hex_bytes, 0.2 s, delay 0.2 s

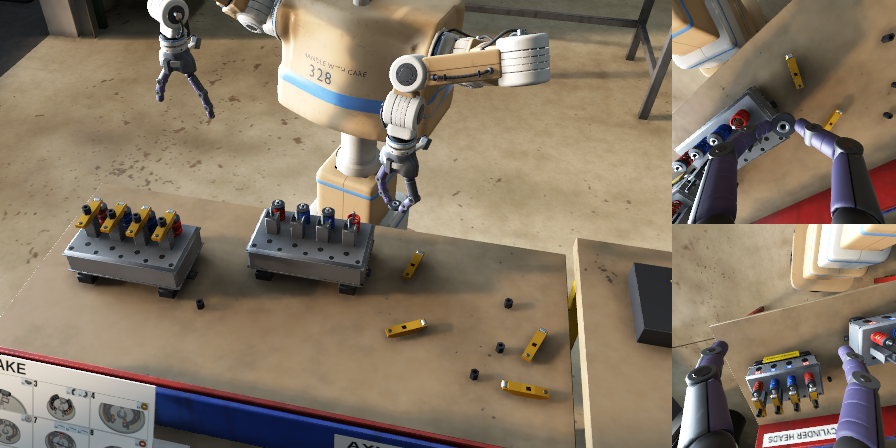R -351 844 1315, 0 100 0, 88 0 -47, 126, tips 0 -74 146, 0 74 147. L 135 925 1058, 0 100 0, 69 0 -72, 24, tips 0 20 146, 0 -21 146. Base. Camera 1142, 0 68 73, 100 -1 0

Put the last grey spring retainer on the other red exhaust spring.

8027FB8018008008000008008008008008008007716778A5800800800EC7800800800800800800800800800
